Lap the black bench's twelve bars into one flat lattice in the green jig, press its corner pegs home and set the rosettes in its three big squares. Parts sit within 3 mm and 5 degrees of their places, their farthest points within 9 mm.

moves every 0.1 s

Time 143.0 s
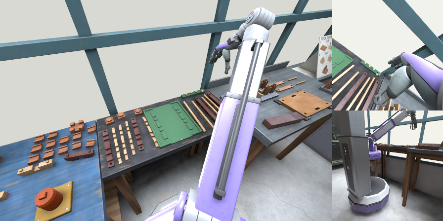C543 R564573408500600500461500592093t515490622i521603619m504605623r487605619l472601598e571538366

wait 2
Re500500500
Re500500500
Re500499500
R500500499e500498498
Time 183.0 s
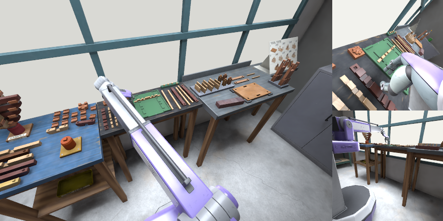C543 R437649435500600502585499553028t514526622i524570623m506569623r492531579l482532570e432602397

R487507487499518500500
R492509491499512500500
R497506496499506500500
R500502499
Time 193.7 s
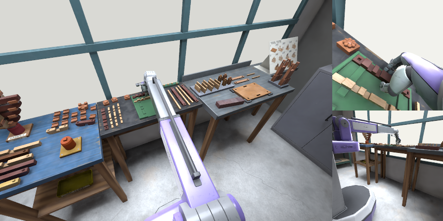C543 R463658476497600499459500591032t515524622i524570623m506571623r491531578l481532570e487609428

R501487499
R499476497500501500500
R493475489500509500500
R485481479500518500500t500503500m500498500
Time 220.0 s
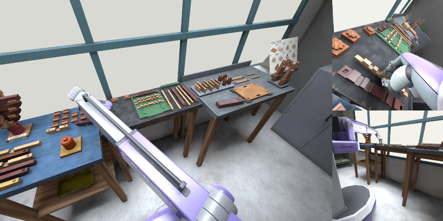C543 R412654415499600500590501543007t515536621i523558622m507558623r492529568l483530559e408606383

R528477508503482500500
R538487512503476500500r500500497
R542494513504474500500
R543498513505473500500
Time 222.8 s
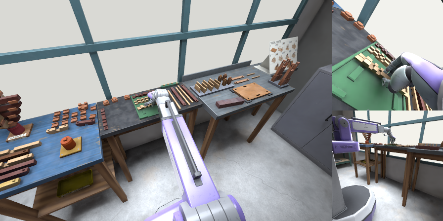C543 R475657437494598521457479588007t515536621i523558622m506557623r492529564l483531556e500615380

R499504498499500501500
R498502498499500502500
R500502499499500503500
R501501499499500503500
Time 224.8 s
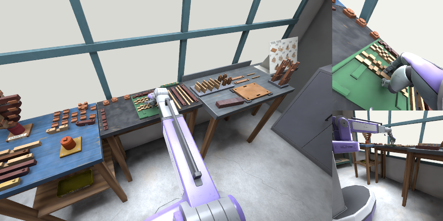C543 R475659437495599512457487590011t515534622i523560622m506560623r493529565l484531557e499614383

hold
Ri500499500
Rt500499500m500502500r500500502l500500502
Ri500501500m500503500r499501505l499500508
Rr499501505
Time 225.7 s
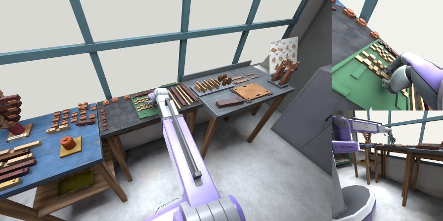C543 R475659437495599512457487590013t515533622i524561622m506562623r492530572l482531564e499614383

R500489499
R498481498500501500500i500501500m500499500r500501501l500501502
R486479494499508501500m500499500r500501502
R471482490498517501500t500497500i500504500m500501500r500501503l500500504
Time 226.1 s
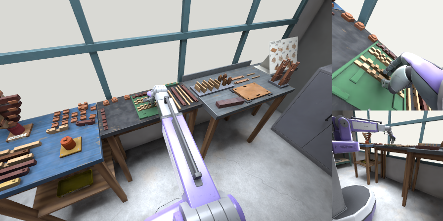C543 R473653436495599511461487591014t515533622i523561622m507563623r492530574l482531566e497609382

R460490486497524501500t500494500i500507500m500505500r499501503l500501504
R455495484497526502500t500493500i500507500m500506500r499501503l500501502
R453498483497528502500l500501502
R452499483497528502500l500501502
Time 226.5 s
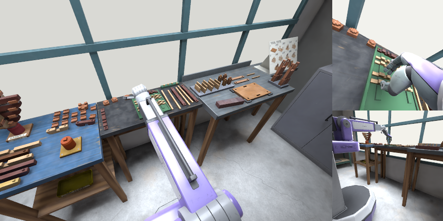C543 R455651430496600508496491600027t515526622i523568622m507568623r491531578l482532569e474606376

R452500484497528501500
R453500484497528501500
R453499484497529501500
R453499483497529501500
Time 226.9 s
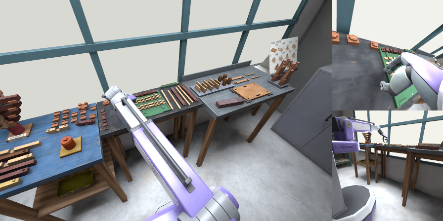C543 R438651424498600506530495595028t515526622i523569622m507569623r491532578l482533570e446605373

R453499483497528501500
R453499483497528500500
R453499484497528500500
R453500484497528500500
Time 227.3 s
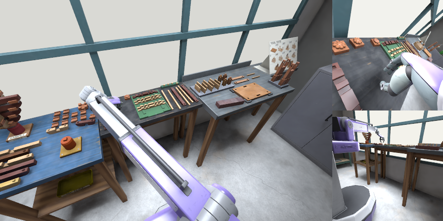C543 R416651416499600503569498572028t515526622i523569622m507569623r491532578l482533570e418604375

R457501485497526500500
R461502487498523500500
R471506490498517500500
R481509493498512500500
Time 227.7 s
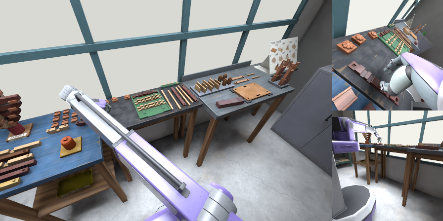C543 R405650412501600501588499547028t515526622i523569622m507569623r491532578l482533570e401602379

R492506497
hold
R502499500500500501500
hold
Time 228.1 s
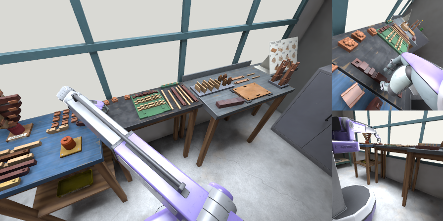C543 R402652411501600500591499542028t515526622i523569622m507569623r491532578l482533570e398604380

hold
R502502500
R502507501
R502512501
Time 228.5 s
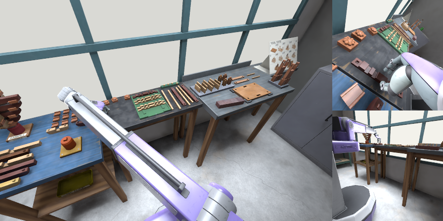C543 R402653411500600500591500542028t515526622i523569622m507569623r491532578l482533570e399605380

R502514501500501501500
R502513500
R501510500
R501505499
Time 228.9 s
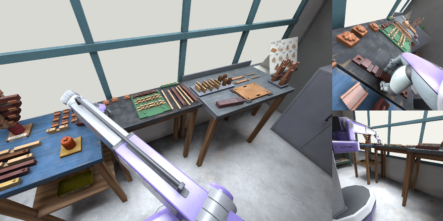C543 R403659411499600500591500542028t515526622i523569622m507569623r491532578l482533570e399610381

R501501499
hold
Rt500504500m500497500
Rt500505500i500499500m500495500
Rt500505500
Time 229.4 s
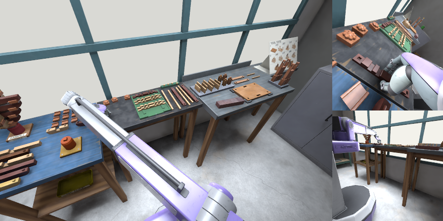C543 R403660411499600500591501542026t515527622i523569622m507568623r491532578l482533570e399611380

Rt500504500i500499501m500495500
Rt500499500i500499501m499500500
Ri500497500
Ri500494500
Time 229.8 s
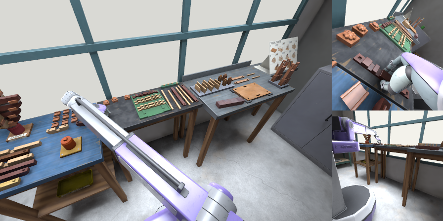C543 R403660411499600500591501542022t515529622i523567623m506565623r491532578l482533570e399611380

Ri500493499
hold
Rt500505499i500499500m500498499
Rt501510497i500499499m500496498r500499497l501499498
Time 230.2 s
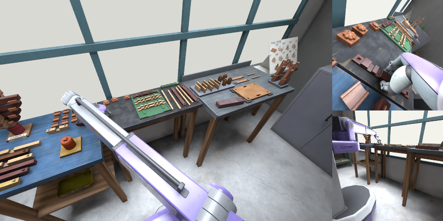C543 R403660411499600500591501542021t515528622i524563623m506565623r491532578l482533570e399611380

Rt502515496i499496499m500494498r500499496l502499496
Rt502512496i499494498
Rm500494498r500499496l502500496
Rt501510497r500499496l501499496
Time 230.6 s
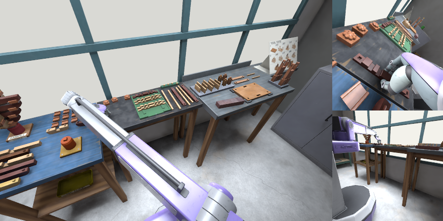C543 R403660411499600500591501542018t515531621i524564623m506564622r491530574l483531565e399611380

Rr500499496l501499496
Rr500499496l501499496
Ri499494499r500499496l501500496
Rr500499496
Rr500499496l500500498
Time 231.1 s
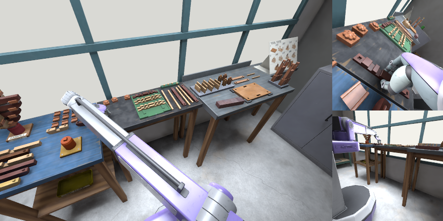C543 R403660411499600500591501542018t515530621i524564623m506564622r491529569l484531559e399611380

Rr500500496l500500498
Rr500500496
hold
Rr500500496
hold
R501496500
R501485500
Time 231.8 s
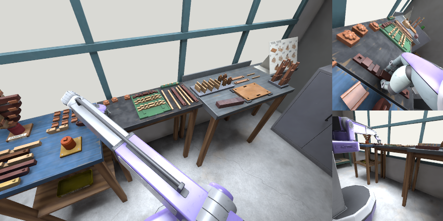C543 R403660411499600500591501542018t515530622i524564623m506564622r492528565l483531556e399610380

R504474500500498500500
R517471502500491500500
R532474505499483499500
R544484507498477499500
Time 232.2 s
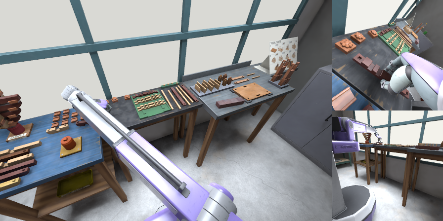C543 R407651412500600500587501549018t515530622i524564623m506564622r492528565l483531556e407602379

R550493508498474499500
R552498509499473499500
R553498509499472499500
R553499508498472500500
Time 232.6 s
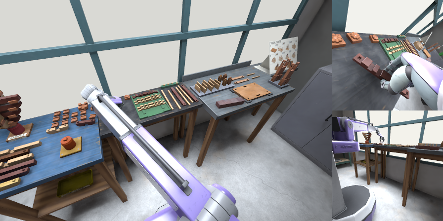C543 R427648416502600497563501577018t515530622i524564623m506564622r492528565l483531556e432600375

R553499508498472500500
R553499509498472500500
R552498509498472500500
R553498509498473500500
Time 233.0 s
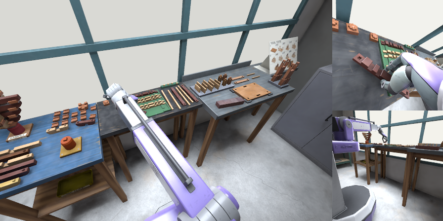C543 R443651418503600494529504596018t515530622i524564623m506564622r492528565l483531556e455602373

R553499509498472500500
R552499509497472500500
R553500509497472500500
R550501508497474501500
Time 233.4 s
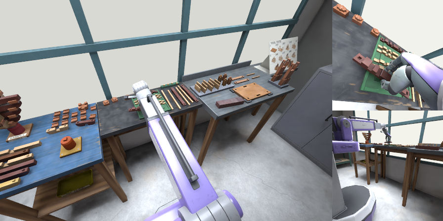C543 R467651422506599492485509598018t515530622i524564623m506564622r492528565l483531556e482602377

R544503507498477501500
R533507505498483500500
R521510503499489500500
R510508501499495500500
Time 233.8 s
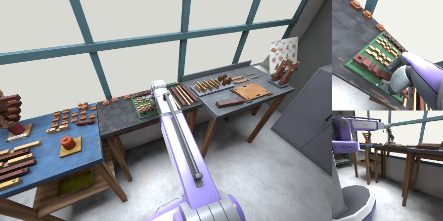C543 R480653425507599491461511591018t515530622i524564623m506564622r492528565l483531556e498604381

hold
hold
hold
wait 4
R500504498
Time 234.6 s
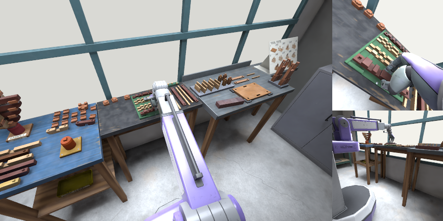C543 R481654425507599491460512591018t515530622i524564623m506564622r492528565l483531556e499605381

R500508498500499500500
R500509498
R501507499
R499505499500500501500
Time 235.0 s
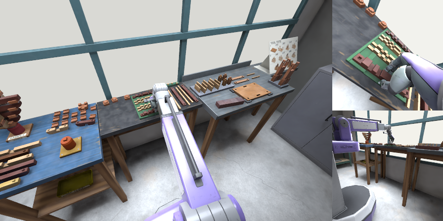C543 R481658424507599491459512590018t515530622i524564623m506564622r492528565l483531556e499608381

R498502499500500502500
R499501499499500502500
R500501500499500502500
R499501501
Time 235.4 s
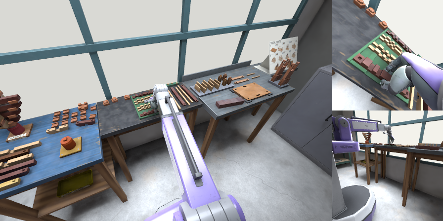C543 R480659424505599490459511590018t515530621i524564623m506564622r492528565l483531556e499609381

R499501502500500501500
R499501501503500502500
R501501499507500503500
R502501497508500504500
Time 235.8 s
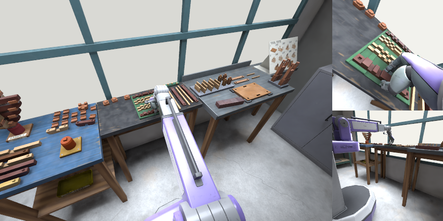C543 R480660425502600494458507591018t515529622i523563623m506563622r492528565l483531556e500610380

R502501497507500503500
R502500497505500502500
hold
hold
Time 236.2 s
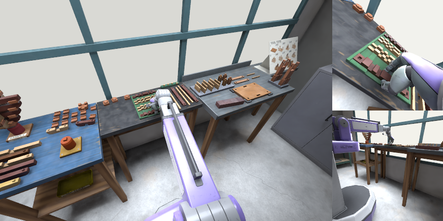C543 R481660424499600501458499591018t515530622i523563623m506563622r492528565l483531556e502612375

hold
Rt500506498i500497499m500498499r500500499
Rt499500500i500501500m500501500r500499500l500499500
Rt500499500r500500499l500500499
Rt500499500r500500499l500501500
Rt500499500i500501500m500501500r500501500l500501500
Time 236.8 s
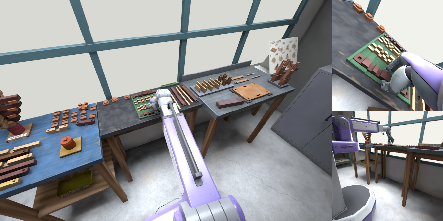C543 R481660424499600501458499591021t515528622i524565623m506565622r492528565l483531555e502612375

Rt500499500l500500501
Rt500496500i500504500m500504500
Ri500504500m500504500r500500501l500500502
Ri500504500m500504500r500500505l500500506
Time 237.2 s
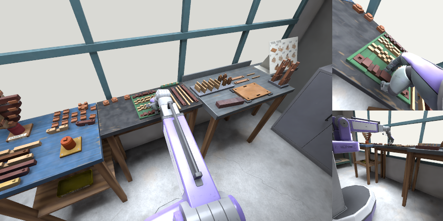C543 R481660424499600501458499591028t515525622i524568623m506568622r492529566l483531556e502612375

Rr500499506l500501510
Rm500502500r500502508l500500506
Ri500501500r500502506l500500506
Rr499502505l500500505
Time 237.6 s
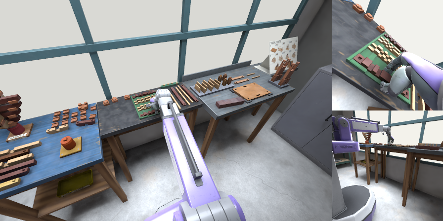C543 R481660424499600501458499591031t515524622i524570623m506571622r492530574l483531564e502612375

Rr499501503l499501506
Rl500501503
R500497500r500501501l500501502
R500488500l500501502
